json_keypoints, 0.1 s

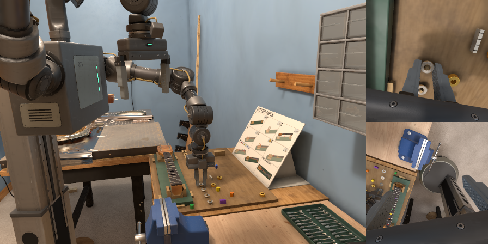R 381 -280 1342, 0 0 -100, -70 -72 0, 110. L 510 98 910, 0 0 -100, 98 21 0, 20. Base. Camera 502 -921 1417, -5 97 -23, 100 4 -4
{"right": {"points": [381.5, -279.9, 1462.3, 426.6, -233.3, 1342.2, 335.9, -326.4, 1342.3]}, "left": {"points": [510.1, 98.0, 1030.5, 529.4, 102.1, 910.4, 490.4, 93.6, 910.5]}, "base": [0.0, 0.0, 0.000]}

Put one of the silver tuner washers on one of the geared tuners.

{"right": {"points": [381.4, -279.8, 1462.3, 426.5, -233.2, 1342.2, 335.8, -326.3, 1342.4]}, "left": {"points": [509.1, 100.0, 1047.3, 518.7, 102.1, 927.3, 499.1, 97.8, 927.3]}, "base": [0.1, 0.0, 0.000]}
